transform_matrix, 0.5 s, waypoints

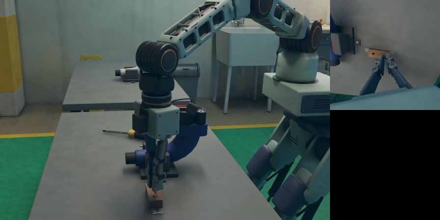R 563 416 63, 0 0 -100, -41 91 0, 8. Base. Camera 662 1175 476, -15 -94 -30, -99 15 2
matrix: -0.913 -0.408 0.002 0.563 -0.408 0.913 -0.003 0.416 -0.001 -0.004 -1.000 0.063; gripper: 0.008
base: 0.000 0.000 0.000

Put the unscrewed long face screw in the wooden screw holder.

matrix: -0.913 -0.408 0.003 0.563 -0.408 0.913 -0.002 0.416 -0.002 -0.003 -1.000 0.058; gripper: 0.018
